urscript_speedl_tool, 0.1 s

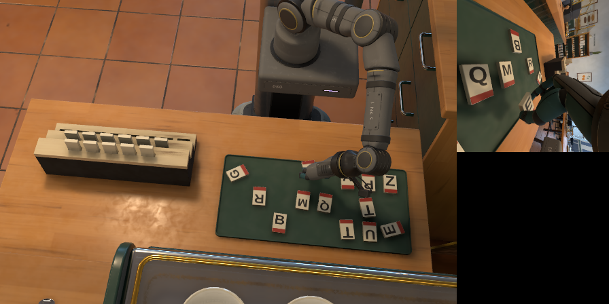R 209 1272 689, -8 87 48, -99 0 -15, 18, tips 13 17 104, 13 59 105, 5 37 54. Base. Camera 1334, -1 86 51, 100 1 0

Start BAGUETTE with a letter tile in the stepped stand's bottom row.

speedl(in_tool([-0.100, 0.189, -0.102, 0.16, 0.75, 0.64]), a=5)
rq_move(246)
set_thumb([0.000, 0.000, 0.000])
set_index([0.000, 0.000, 0.000])
set_middle([0.000, 0.005, -0.010])
set_base([0.000, 0.000, 0.00])
